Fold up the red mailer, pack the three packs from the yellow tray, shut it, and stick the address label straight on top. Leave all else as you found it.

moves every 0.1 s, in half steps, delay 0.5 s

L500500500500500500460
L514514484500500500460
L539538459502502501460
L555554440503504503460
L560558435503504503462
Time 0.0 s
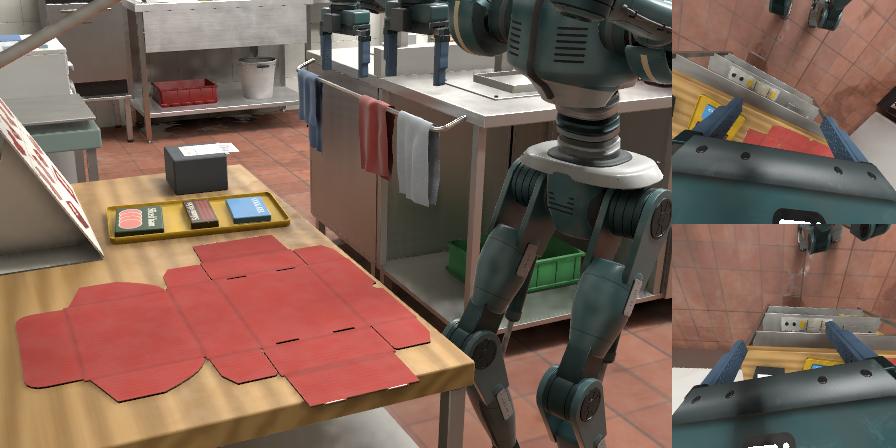C520 R504575691500600500563500422110e523540761 L534566615500600500562500422110e592524568

L558558437504504501500
L559558439
L558558437502502501500e577532453
L556556438503504503500e584526458
L558556437
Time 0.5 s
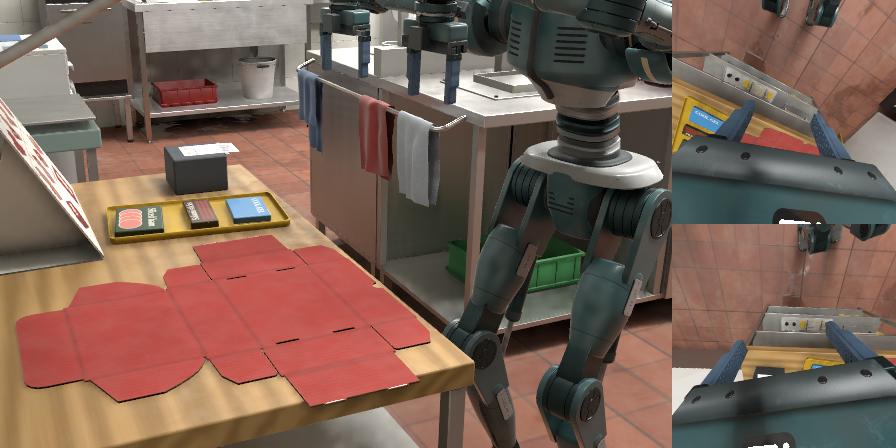C520 R504575691500600500563500422110e523540762 L542574606498600502561502421074e599528559

L559556439502502501500
L558558437504504501500
L558558437504504501500
L542542454502502501500
L520518480
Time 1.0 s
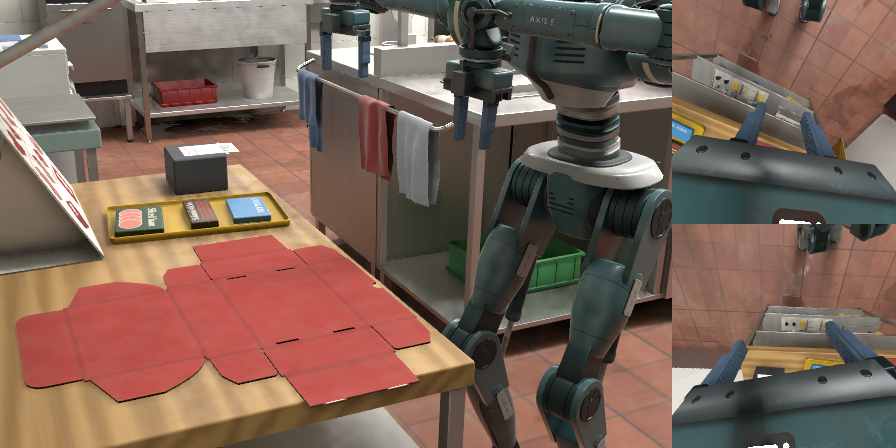C520 R504575691500600500563500422110e523540761 L558590589496600505558506419050e620538545

hold
hold
hold
hold
hold
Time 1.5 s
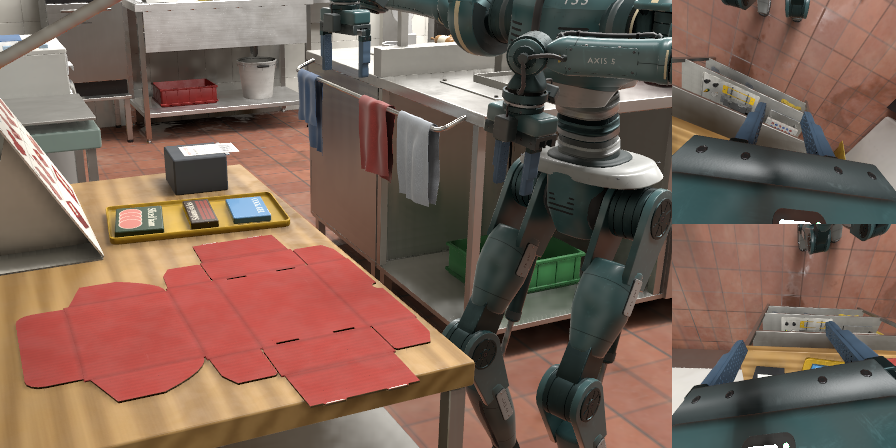C520 R505575691500600500563500422110e523540761 L571603574495600508556509418050e642547539

R501500498
R504502493497504497500
R511502485494508493500
R515504478494512491500
R521504470493514487500
R527504462490518484500
R534504456489524480500
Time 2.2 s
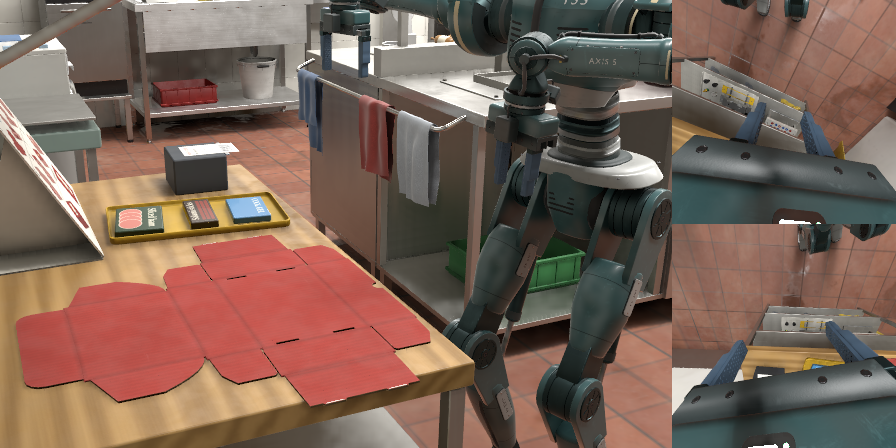C520 R504575691500600500563500422110e523540761 L571603575495600508556509418050e643547539

R539502451490530476500
R543500443488534470500e490478484
R548498438489540466500e489476482
R553492435492546461500e488474478
R556488430497550455500e485474475
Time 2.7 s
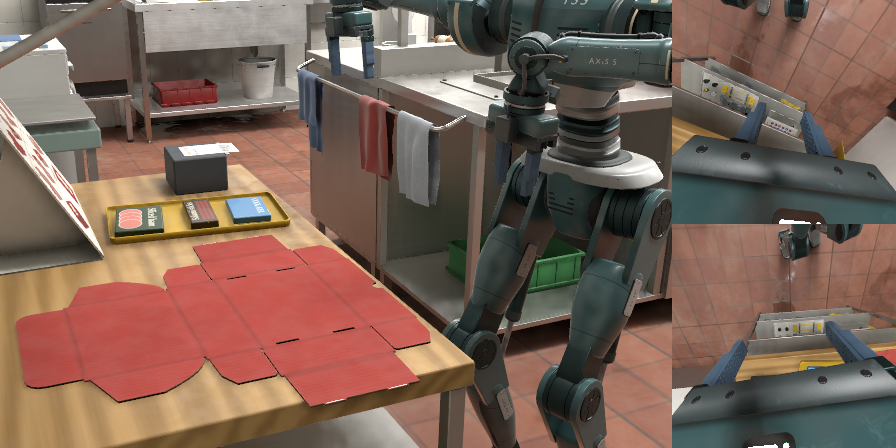C520 R509576684509599492553489416110e522538760 L571603575495600508556509418050e643547539

R553484426499556449500e487472472
R552482422504562443500
R547478420509568440500
R540474415516572434500e483478465
R531472411521576429500e484474463
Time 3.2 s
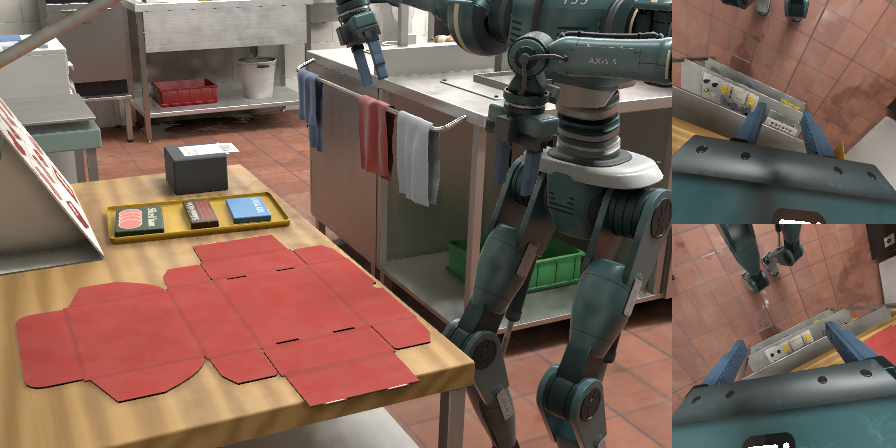C520 R522576669531592477515471406110e519532755 L571603575495600508556509418050e643547539

R520474408524580426500e486476462
R505478408529584420500e486480462
R489480408532586415500e486484460
R474484408533590411500
R458492410534592407500
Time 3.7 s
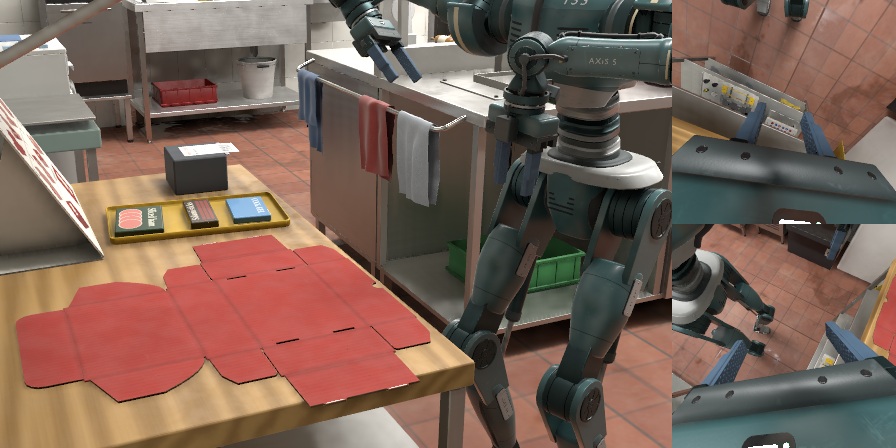C520 R535571648555571456448488416110e514525746 L571603575495600508556509418050e643547539

R444498418533594403500
R430506429532596401500
R421514444528598400500
R420524461524596401500
R421536483522594403500
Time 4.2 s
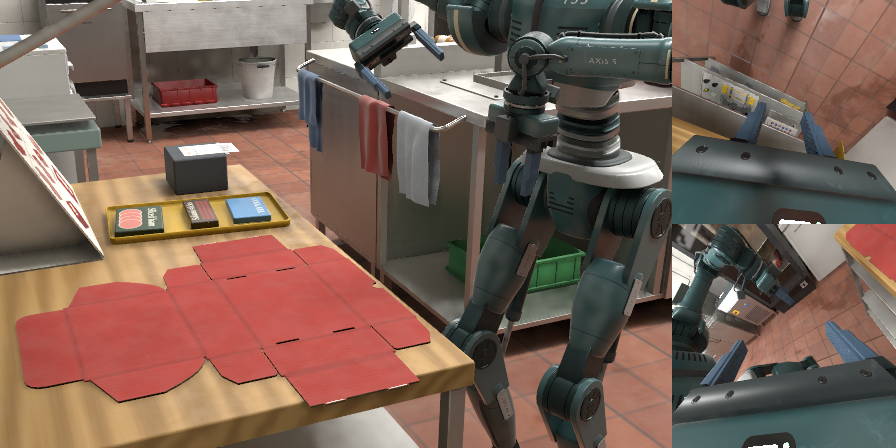C520 R535565623552544427422559480110e510519735 L571603575495600508556509418050e643546539

R428544502523592407500
R443552519523588412500
R457560532522584418500
R471566547523580422500
R488566557527576427500e495524497
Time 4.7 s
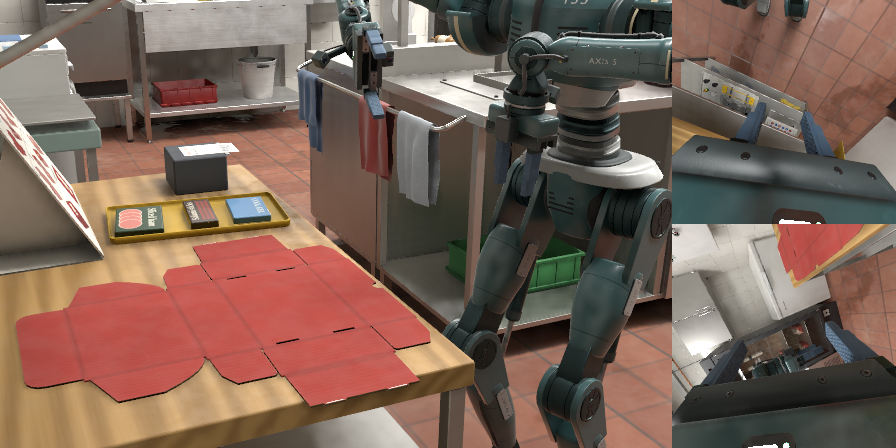C520 R516567605512536407512592537110e506521727 L571603575495600508556509418050e643547539

R504566563530572434500e494526500
R515562566532566440500e495524495
R524554568532562446500e496520499
R533544570531556453500e498518499
R538536567531550459500e498516499
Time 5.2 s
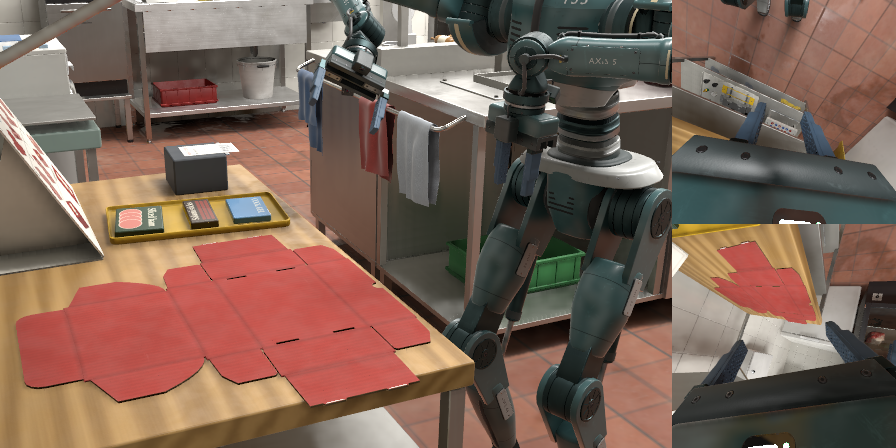C520 R503580610480557420588546511110e504528725 L571603575495600508556509418050e643547539

R539528562530542465500e498516499
R538522558529536470500e498516501
R536514553526530475500e499514502
R532508543524526479500e498510501
R526506537520520482500e499510496
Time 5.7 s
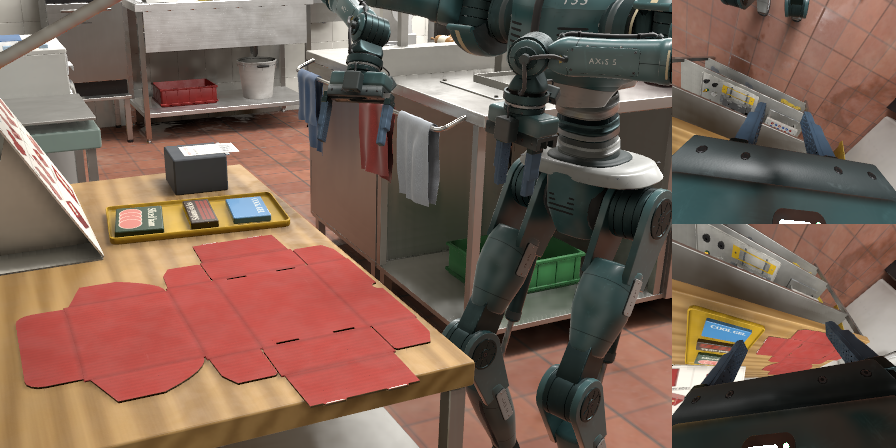C520 R507597629483589457587493452110e503534725 L571603575495600508556509418050e643547539

R522504527515516488500
R516502521510510491500
R509500512507506494500
hold
hold
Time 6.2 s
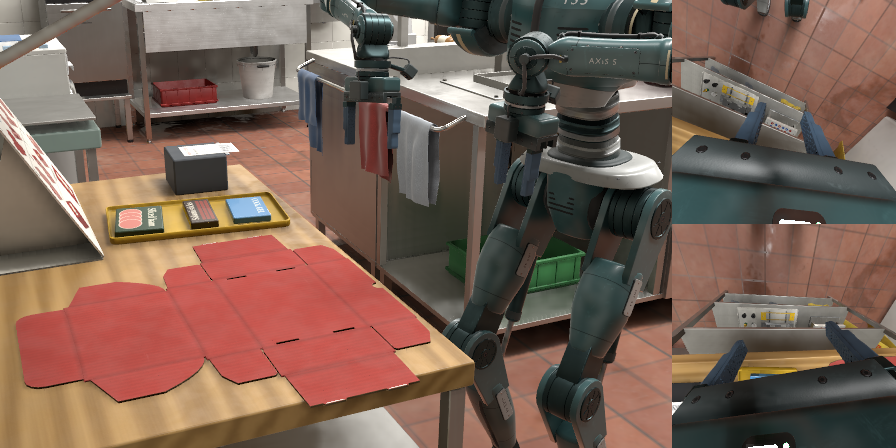C520 R517602644499599484564489424110e502538726 L571603575495600508556509418050e643547539

hold
B503502499
B508506497
B514511495
B521516492
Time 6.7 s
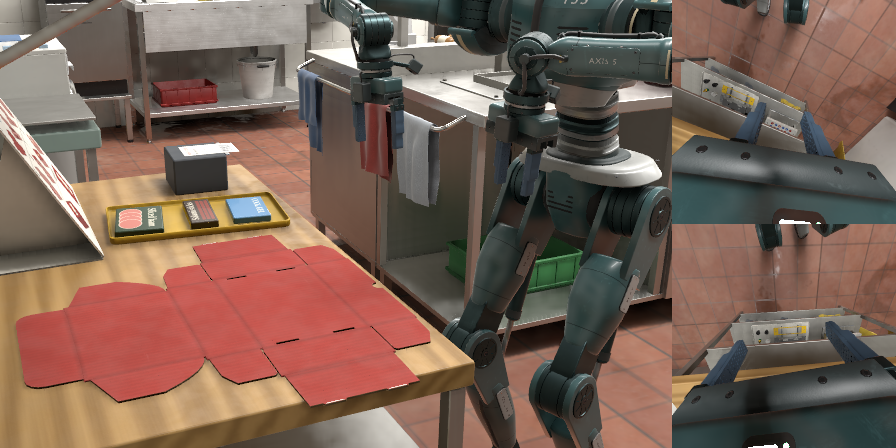C520 R521603649505600493556491418110e502539726 L571603575495600508556509418050e643547539

B527521490
B532525488
B536528487
B540531485
B543533484
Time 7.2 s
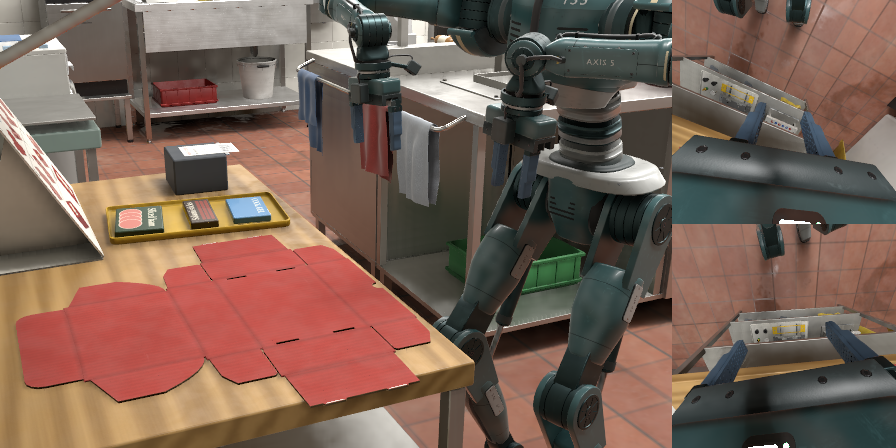C520 R519603645505600493555491417110e502539723 L569603570495600508555509417050e641547535

B546535483
B547536483
B548537482
B548537482
B547536483
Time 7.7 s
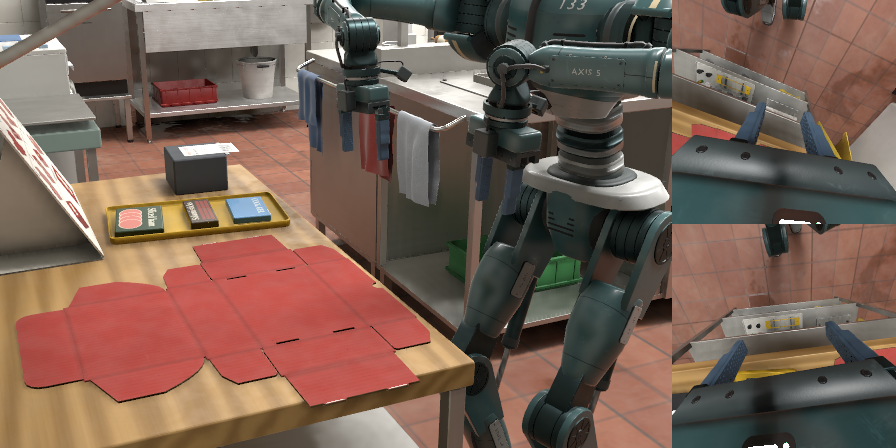C520 R512603627505600492551491414110e499539707 L558603550496600508551509415050e629547513

B545534484
B542532484
B538529485
B534526487
B529523489
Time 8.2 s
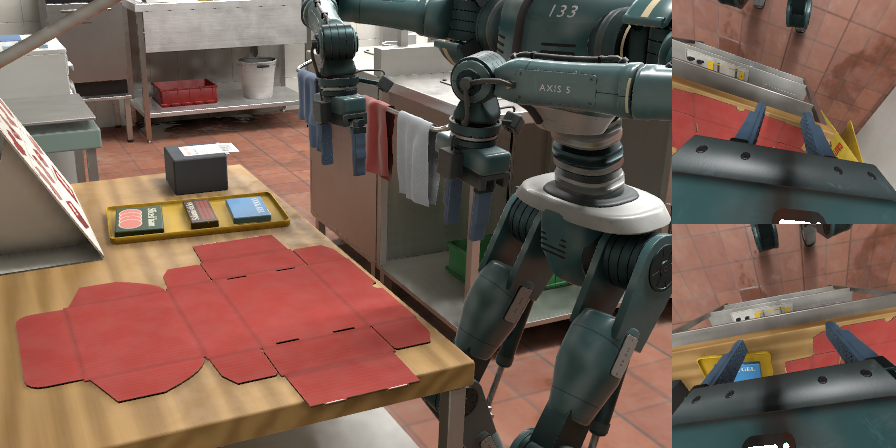C520 R501603603504600492545491411110e494539684 L542603523496600508545509411050e611547482

B524519491
B518514493
B512509496
B506505498
hold
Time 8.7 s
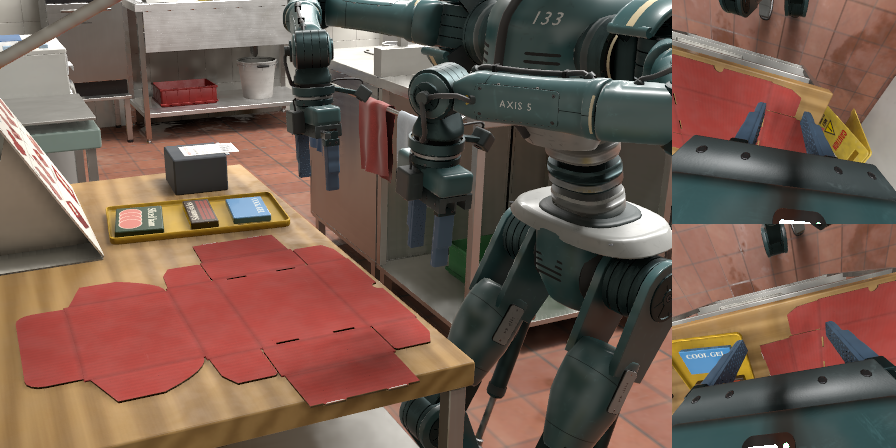C520 R491603584504600492540491409110e488539664 L528603502497600509541509409050e593547456

hold
hold
hold
hold
R503532497500500500460 L501534504
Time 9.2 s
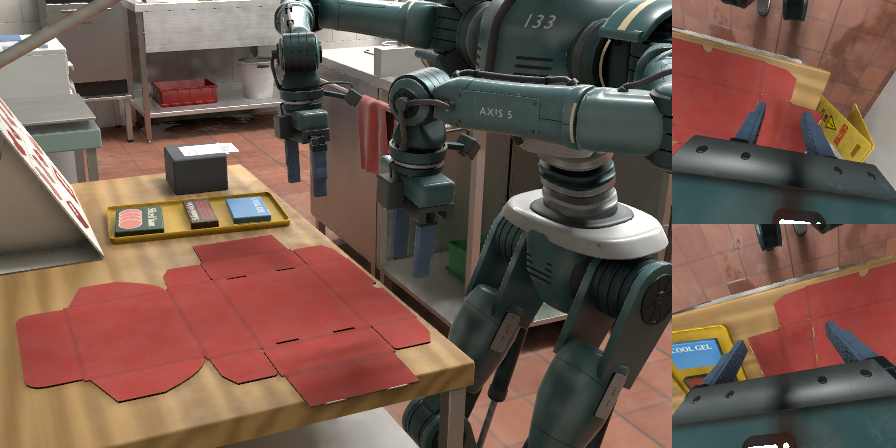C520 R487603577504600492539491408110e485539657 L523603495497600509539509408050e586547446

R505564495500500500460 L502566506
R506580492500500500460 L502582508
R506578492500498500460 L500580508
R507578494500500500462 L500580508498500501500
R505574495e492524477 L502576506
R505554495e494518485 L502554506
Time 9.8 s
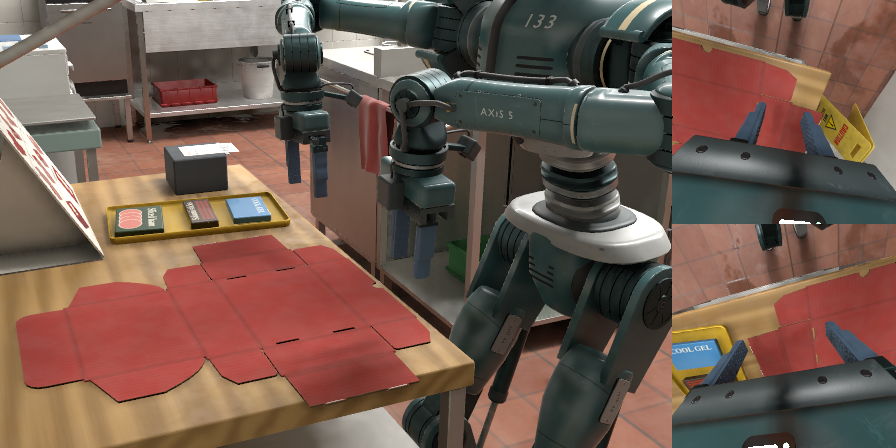C520 R488605577504600492539491408106e485540656 L523605495497600508539509408050e585548446

R503528495 L499530504e493508504
R504512491 L496512509
R506506484 L492506517
R506504484498498499500 L492504517
R505502488 L495502512
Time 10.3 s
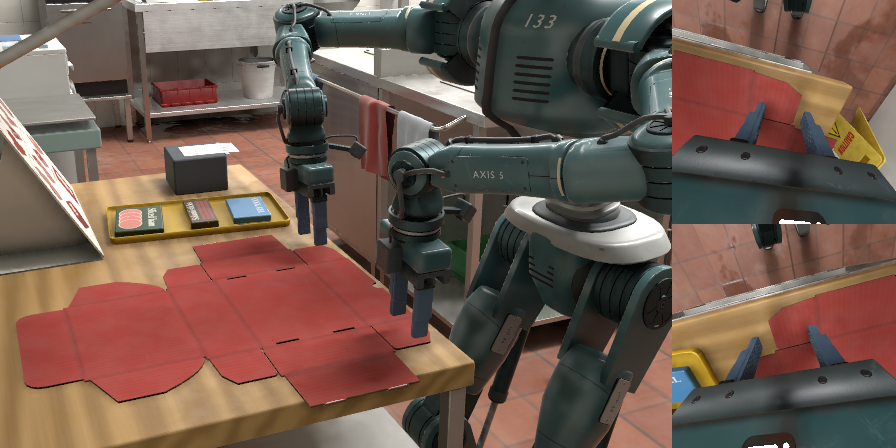C520 R489624576504600492539491408065e482548651 L523625497497600508539508408050e583557448

R502498493 L498498507
R502492493 L498492507
R504482491 L496482507
R504472491 L496472509
R505468488 L495468514
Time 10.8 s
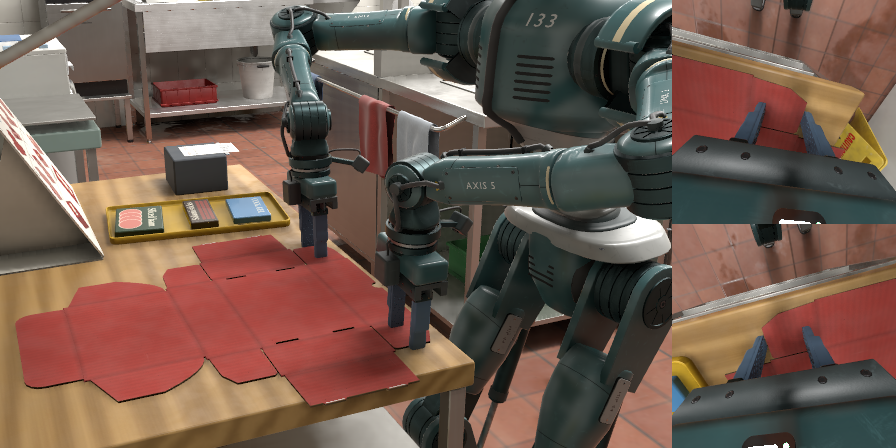C520 R490630574503600494539493408051e481549648 L523630499498600506539506408050e580558449

R506468484 L494468516
R508468482 L492468518
R508472482 L492474518505500503500
R500494500484500494500 L501494502516500506500
R492518518472500489500 L508518483528502511500
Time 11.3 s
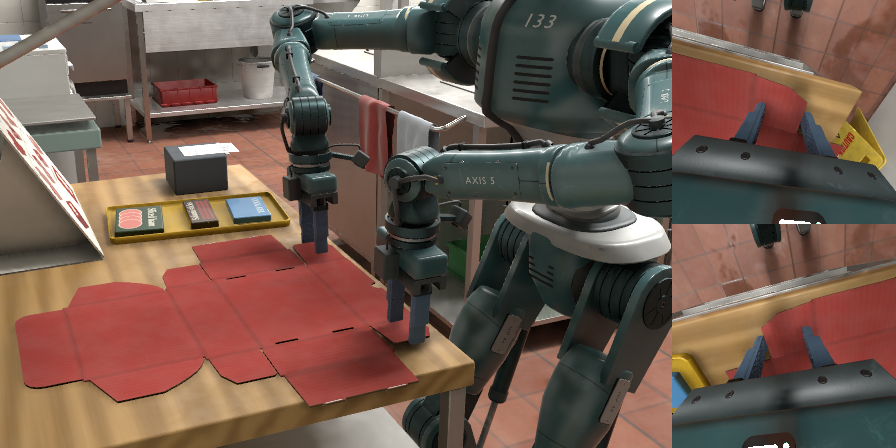C520 R490627573503600493539492408051e481548648 L522627499498600506539507408050e581557449

R493532520465500484500 L510532481535502516500
R497532511465500484500 L505532488535500516500
R499518496468500488500 L498518501531498515500
R503500487472500489500 L493500512526498512500
R508474483479500491500 L492474518523500509500
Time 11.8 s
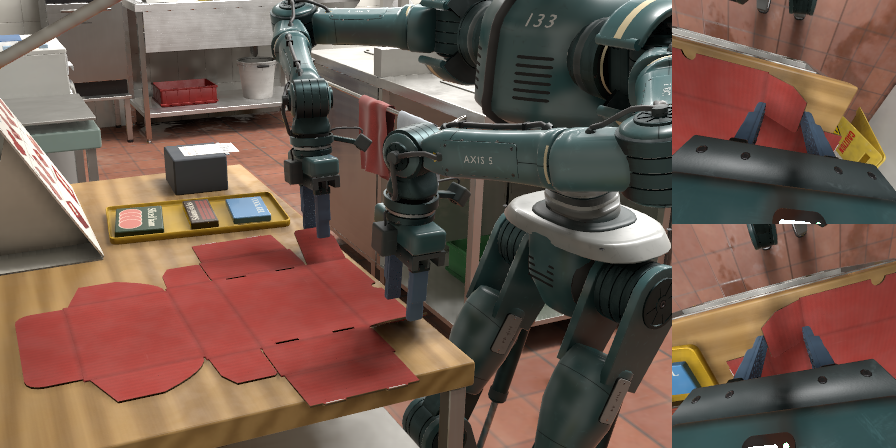C520 R491621572505599489539489409050e482546650 L522621501496599510539511409050e582555448

R510454481482500492500 L492454518518502508500
R511448472 L491448527510500506500e499482496
R514452465e485480483 L485452537
R519460454 L479460547
R523468446 L476468552
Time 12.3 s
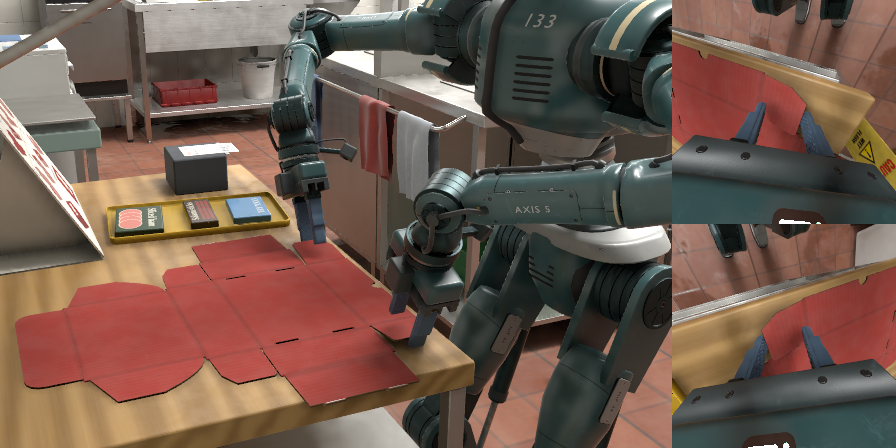C520 R490626574516592463536460416050e490552665 L522627499484592536536539415050e597560445

R524482442 L475480556
R524496442 L476496558
R523514445 L477514555
R521528453 L479530547
R513542472 L487542528
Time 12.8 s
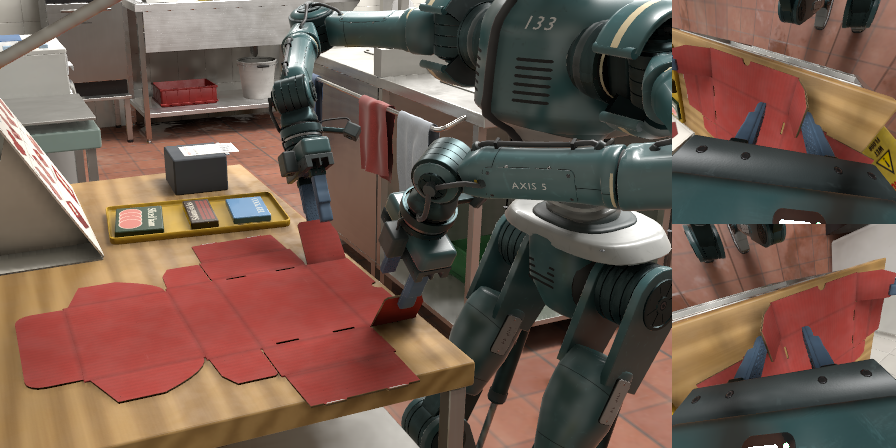C520 R494614565520587454534450420050e488549663 L519615508480587545534549420050e594558445

R504550491 L496550509e492518508
R500548500 L502548499e501514504
R501538502 L501538498
R501524502 L499524498
hold
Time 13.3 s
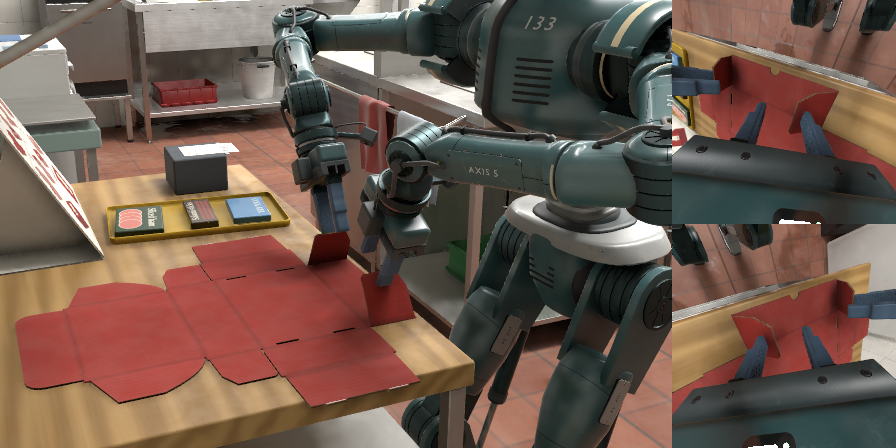C520 R500615551520587454534450420050e481550649 L513615522480587545534549420050e581560449

hold
R498478501504500501500 L499480498498502499500
R500450500507500502500 L500450500493500496500
R499424498509500504500 L499424502491500496500
R494420500512500505500e493448487 L496418499488500495500
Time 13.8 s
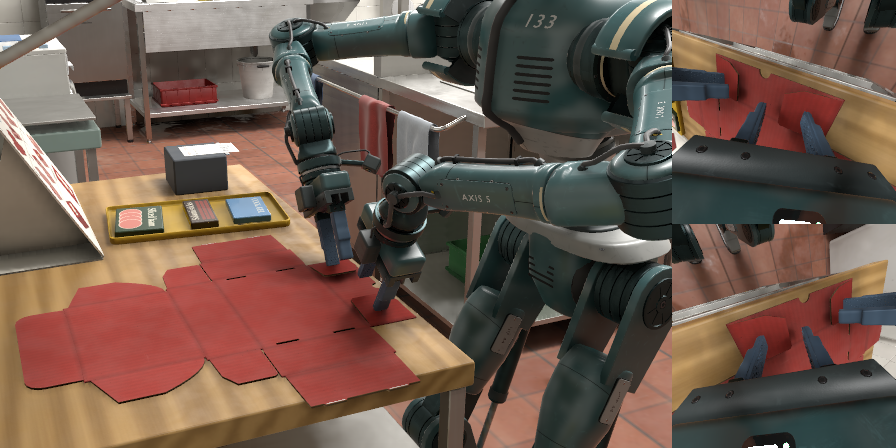C520 R500624549520587454534450420049e481555646 L512625523480587546534550420049e580564450

R461442500514500505500 L472440472486500495500
R424474503514500505500 L450470443486500493500
R405494508514500507500 L439492425488500493500e477478508
R402504513514500507500 L442502420486500493500
R403512517514500507500 L445510417484500494500
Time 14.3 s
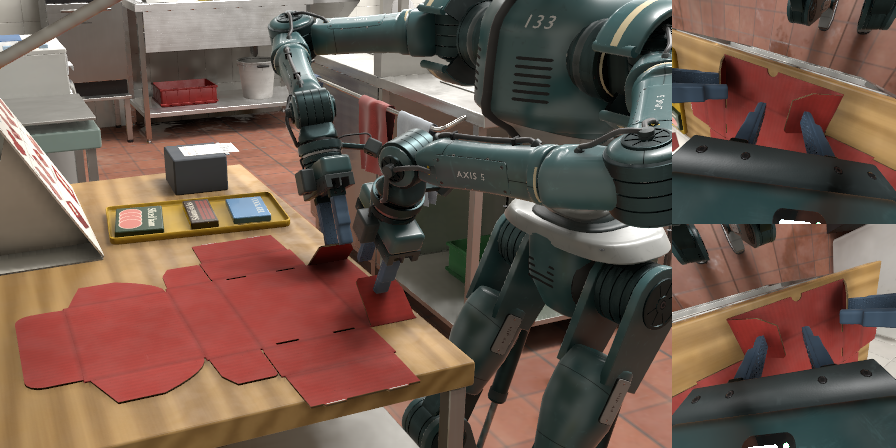C520 R500615549518589458535454418050e480550645 L512616523482589541535545418050e578560450

R403518517514500507500 L445516417486500493500
R403522517516500506500e493500473 L445520417486500495500
R405526516516500506500e493502467 L446524419484500496500
R406530514514500507500e494504460 L446528421484500496500
R409532509514500507500 L444534426484500494500
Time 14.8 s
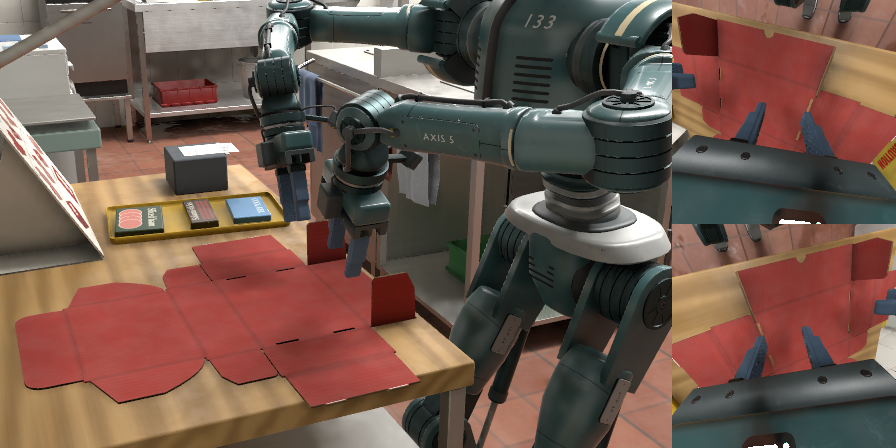C520 R482608551513594470537467413050e479544642 L500608509488595530537532413050e571552452

R411532500515500509500 L440536435484500494500
R424536493512500507500 L444540451486500495500
R451528494507500504500 L463530470491500498500
R479512497503500503500 L484514488
L495502497
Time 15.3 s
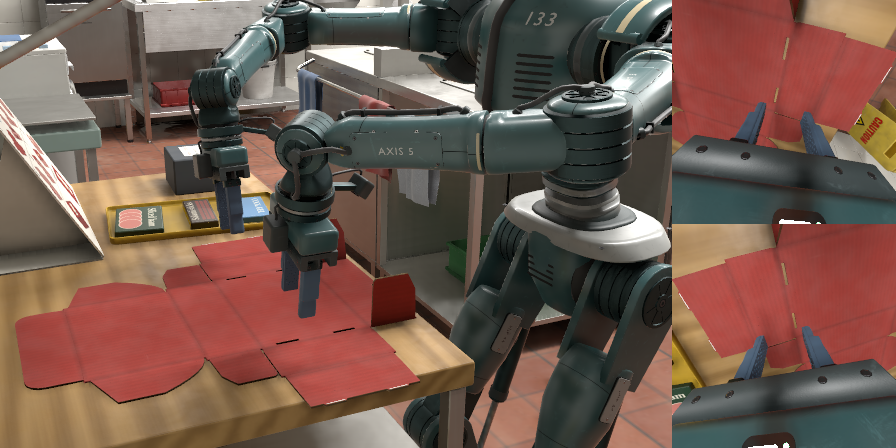C520 R456614555508598483538481410050e478545634 L486614487493598517538519410050e562552458

L498500501
hold
hold
hold
R498528492 L498530501
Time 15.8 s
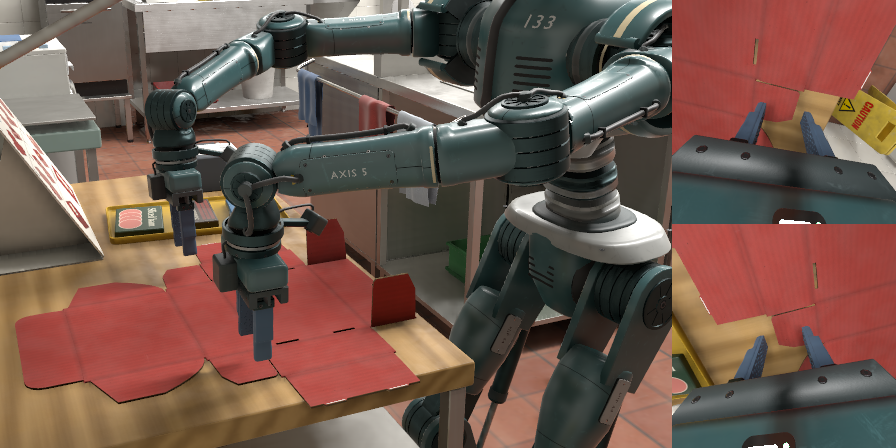C520 R440621555504600492539491409050e477549622 L474621476497600508539509408050e551555468

R497554488 L496558499499498498500
R499552490 L496554501e490522519
R500530494 L497528503e494504510
R504512491 L496510509e496500507
R506508484 L494508516
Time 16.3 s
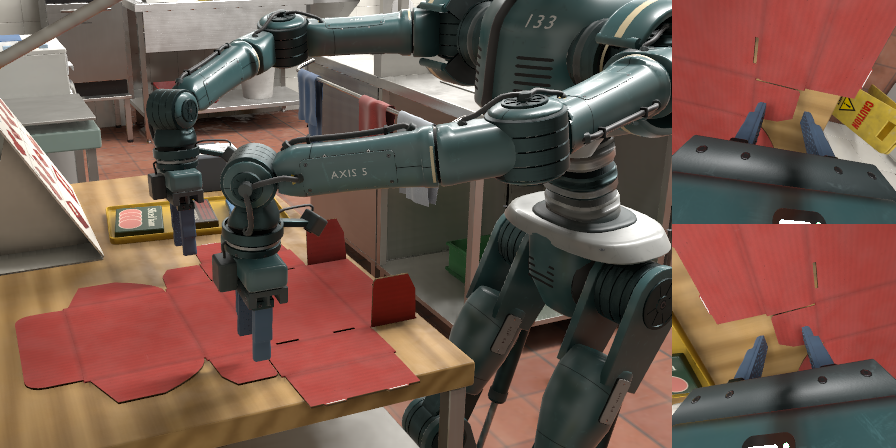C520 R440621555503600491539491408050e477549622 L474622476496600508539509408050e551555468

R508506483 L494506516
R507504486498498499500 L495502514
R504500493 L498500507
R505494495 L498494507
R504484493 L498484507
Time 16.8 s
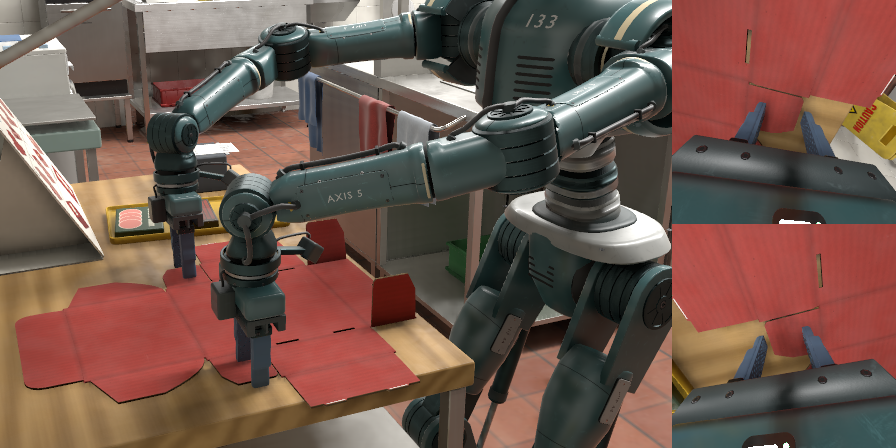C520 R440629553503600492539492408051e477554618 L473630476497600507540508409050e548559471

R504474491 L496472509
R505468488e497478497 L495468514
R507468486 L494468516
R510468481 L493470520
R510474483 L492472518505502503500
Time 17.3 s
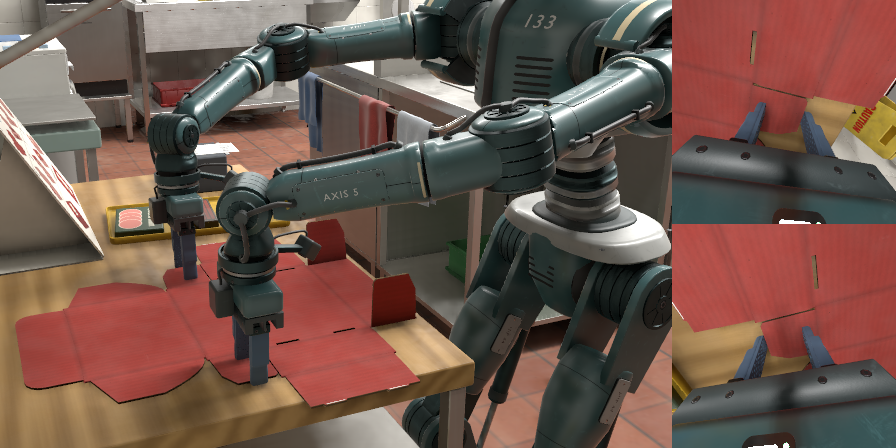C520 R440629552503600493539492408050e477554617 L473630477498600507540507409050e548559472

R502496499486500493500 L499494502514502507500
R494518518474500486500 L508518483526500512500
R493534520467500484500 L510534481533500514500
R495532512465500486500 L505532488535500516500e530534482
R499518498468500488500 L499520502531500515500e518526491
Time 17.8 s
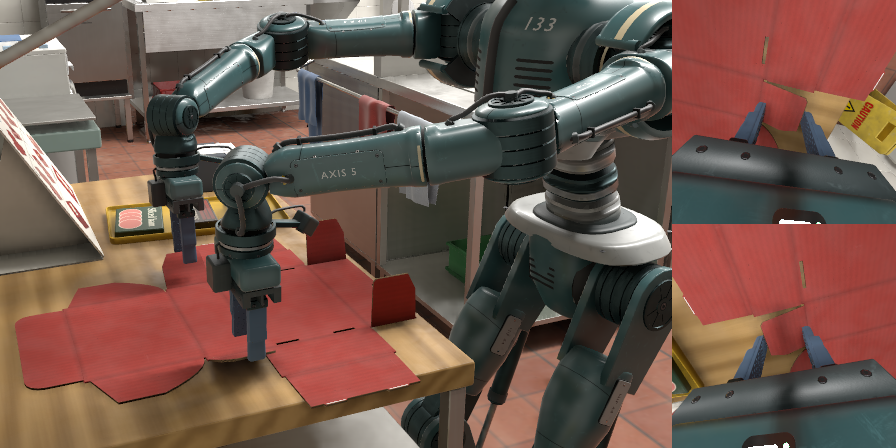C520 R441621550503600493539492408051e477549617 L472622479498600507540507409050e548556471

R503500487472500489500 L493500512526500512500
R508476483477500490500 L492476517523500510500
R510454481482500492500 L492454518518500508500
R513448472491500496500 L491448527511500503500
R515450463 L485450537
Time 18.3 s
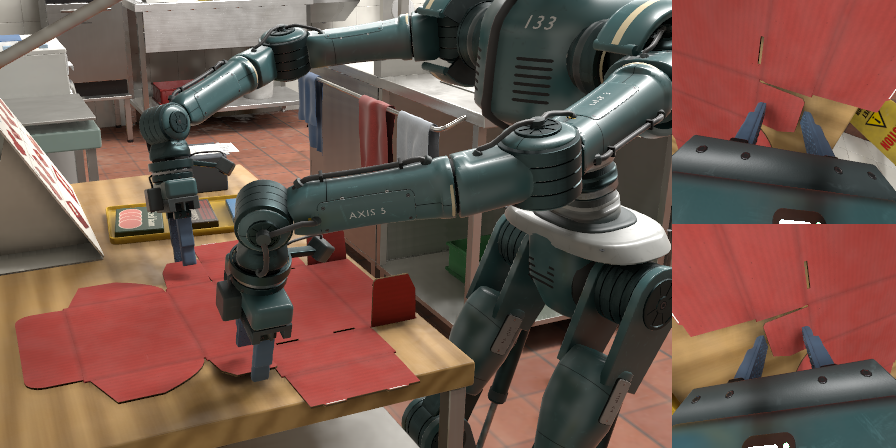C520 R440626553514594469537466414050e477555626 L473627477487594531537534414050e554562466

R519460454 L479458547
R523468446 L475468554
R524482442 L474482558
R524496442e500494459 L474496558e479492522
R523514446e500498459 L477514554
